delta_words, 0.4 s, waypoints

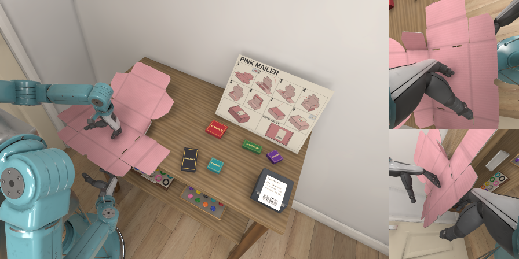R -323 839 464, -80 -4 59, 49 51 70, 68, tips 15 5 125, 21 88 126, 4 88 125. L -327 789 621, -66 75 2, -74 -65 -19, 96, tips 15 12 123, 21 -103 125, 4 -106 125. Base. Camera 841, 6 76 64, 100 -8 0

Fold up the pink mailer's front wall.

R right 2 away 14 tipaway 0 close 1t500500500m500500500 L left 2 down 4 tipleft 1t500500500i501494498m500499500 B500499500
